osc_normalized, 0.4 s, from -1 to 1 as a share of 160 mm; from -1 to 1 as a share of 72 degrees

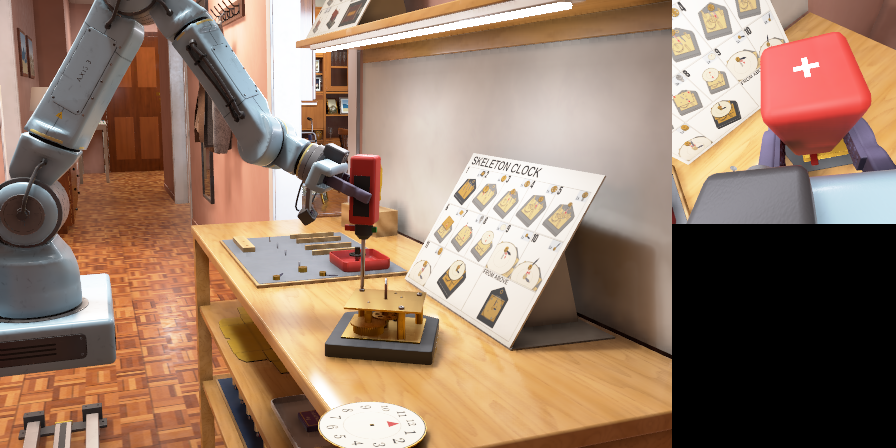R 585 -230 231, 74 -53 -40, -58 -81 1, 41. Base. Camera 171 -1255 387, 32 93 -19, 94 -33 0

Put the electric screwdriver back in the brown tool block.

[-0.012, 0.007, 0.044, -0.002, -0.001, 0.062, 0.12, 0.000, 0.000, 0.000]
